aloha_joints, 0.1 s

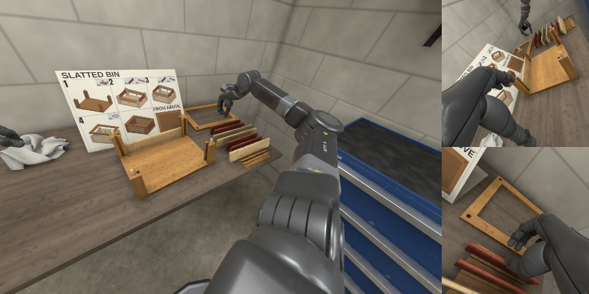R joints -23 91 41 77 84 -62 9, 473 -657 115, 0 0 -100, 94 -34 0, 16, tips 15 31 124, 23 62 126, 6 62 125, -10 40 66, -22 39 60. L joints 88 21 -45 69 105 -82 -44, 578 21 213, 1 -35 -94, -2 94 -35, 96, tips 15 12 123, 21 -106 124, 4 -106 125, -13 -107 122, -28 -104 102. Torso joints 185. Base. Head -54 36. Camera 125 -74 475, 37 -66 -65, -80 -58 13
[1.531, 0.366, -0.791, 1.201, 1.831, -1.424, -0.762, 1.00, 0.015, 0.012, 0.123, 0.021, -0.106, 0.124, 0.004, -0.106, 0.125, -0.013, -0.107, 0.122, -0.028, -0.104, 0.102, -0.394, 1.592, 0.713, 1.344, 1.463, -1.086, 0.152, 0.17, 0.015, 0.031, 0.124, 0.023, 0.062, 0.126, 0.006, 0.062, 0.125, -0.010, 0.040, 0.066, -0.022, 0.039, 0.060, 0.185, 0.000, 0.000, 0.000, -0.951, 0.620]

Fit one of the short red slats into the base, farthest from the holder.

[1.531, 0.366, -0.791, 1.201, 1.832, -1.424, -0.762, 1.00, 0.015, 0.012, 0.123, 0.021, -0.106, 0.124, 0.004, -0.106, 0.125, -0.013, -0.107, 0.122, -0.028, -0.104, 0.102, -0.416, 1.566, 0.683, 1.295, 1.488, -1.024, 0.083, 0.17, 0.015, 0.031, 0.124, 0.023, 0.063, 0.126, 0.006, 0.062, 0.125, -0.010, 0.040, 0.067, -0.021, 0.039, 0.060, 0.185, 0.000, 0.000, 0.000, -0.949, 0.620]
